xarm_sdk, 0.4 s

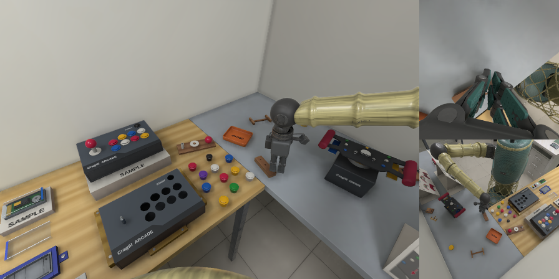R 647 -52 50, 0 -12 -99, -100 1 0, 7. Base. Camera 130 28 575, 71 26 -65, 34 -94 0
arm.set_servo_cartesian([647.1, -51.6, 49.5, -179.8, -7.1, -90.7])
arm.set_gripper_position(51)
base.move(0.0, 0.0, 0.0)

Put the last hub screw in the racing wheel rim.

arm.set_servo_cartesian([647.9, -53.0, 74.6, -179.8, -7.1, -90.0])
arm.set_gripper_position(0)
